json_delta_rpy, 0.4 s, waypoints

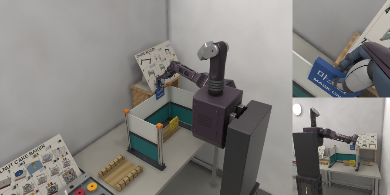R 638 -354 336, -2 23 -97, 99 11 1, 6, tips 12 30 105, 17 49 105, 3 49 105, -11 48 103, -24 46 91. Base. Camera -351 849 1157, 59 -63 -50, -75 -65 -7

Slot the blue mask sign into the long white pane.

{"arm": {"position": {"x": -2.8, "y": 0.0, "z": -11.0}, "rotation": {"roll": 0.2, "pitch": -1.3, "yaw": -0.1}, "grip": 0.00, "thumb": {"thumb_x": -0.8, "thumb_y": 14.4, "thumb_z": -5.1}, "index": {"index_x": -0.3, "index_y": -9.4, "index_z": -3.6}, "middle": {"middle_x": 0.3, "middle_y": -2.0, "middle_z": -1.2}, "ring": {"ring_x": 0.5, "ring_y": -1.2, "ring_z": -0.5}, "little": {"little_x": -0.5, "little_y": -1.2, "little_z": 0.6}}, "base": {"forward": 0.0, "left": -0.1, "turn_left": 0.0}}
